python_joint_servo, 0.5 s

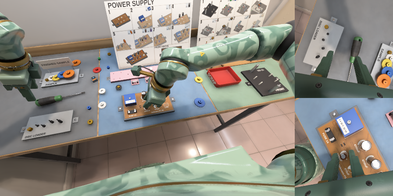R joints 98 39 -100 129 -126 74 -2, 393 -61 64, 10 33 -94, 96 -27 0, 23. L joints -44 137 44 108 -113 100 121, 478 331 136, -5 36 -93, 99 14 1, 46. Torso joints 266. Base. Head -12 58. Camera 164 -15 464, 52 -11 -85, -21 -98 0
right.servo_j([1.711, 0.676, -1.752, 2.244, -2.204, 1.287, -0.040])
right.gripper.move(0.023)
left.servo_j([-0.769, 2.385, 0.768, 1.883, -1.965, 1.745, 2.105])
left.gripper.move(0.046)
torso.move(0.266)
base.move(0.000, 0.000, 0.000)
head.move(-0.214, 1.008)

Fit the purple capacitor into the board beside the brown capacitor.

right.servo_j([1.749, 0.579, -1.685, 1.870, -2.026, 1.309, -0.231])
right.gripper.move(0.027)
